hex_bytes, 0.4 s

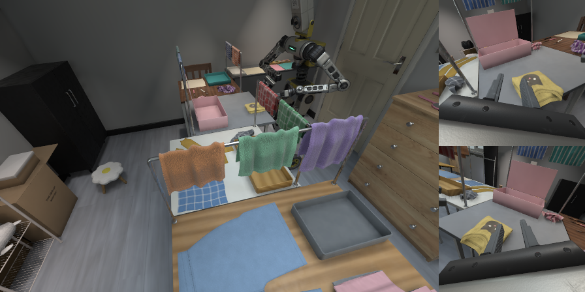R 334 648 1593, -82 16 -54, -55 -43 71, 35. L 381 650 1387, -97 20 10, 17 39 91, 36. Base. Camera 1583, -4 64 77, 100 6 0

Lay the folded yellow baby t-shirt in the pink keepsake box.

7B57E787E7B36BC8BAADD7C781C8948526C9762AD5800800800
